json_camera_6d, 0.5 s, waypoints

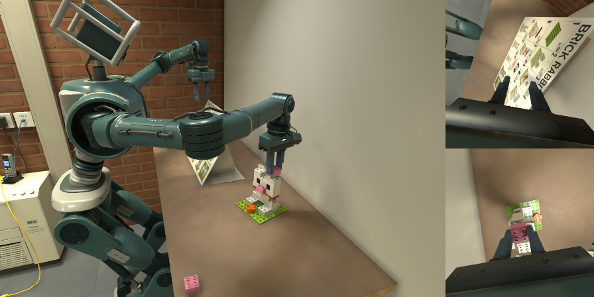R 166 64 770, -1 92 39, -82 22 -53, 30. L -95 -231 1085, 0 92 39, 83 -22 52, 40. Base. Camera 1287, 0 -92 -39
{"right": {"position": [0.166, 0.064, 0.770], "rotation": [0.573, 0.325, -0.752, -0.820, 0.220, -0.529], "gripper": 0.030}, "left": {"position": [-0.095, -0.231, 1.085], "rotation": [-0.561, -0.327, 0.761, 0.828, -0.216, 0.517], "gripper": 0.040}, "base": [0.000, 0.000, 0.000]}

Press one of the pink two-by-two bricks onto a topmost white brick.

{"right": {"position": [0.167, 0.070, 0.774], "rotation": [0.564, 0.325, -0.759, -0.826, 0.219, -0.520], "gripper": 0.020}, "left": {"position": [-0.095, -0.231, 1.085], "rotation": [-0.561, -0.327, 0.761, 0.828, -0.216, 0.517], "gripper": 0.040}, "base": [0.000, 0.000, 0.000]}
